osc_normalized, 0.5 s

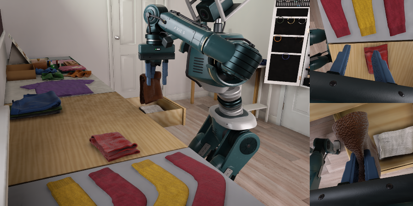R 253 -441 977, 13 -2 -99, 23 -97 5, 12. L 359 327 1125, -1 2 -100, 100 0 -1, 41. Base. Camera 519 1219 1337, -16 -94 -30, -99 17 1

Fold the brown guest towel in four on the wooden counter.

[0.031, 0.034, 0.176, 0.063, 0.014, 0.013, 0.88, 0.000, 0.000, 0.000, 0.000, 0.000, 0.000, 0.25, 0.000, 0.000, 0.000]
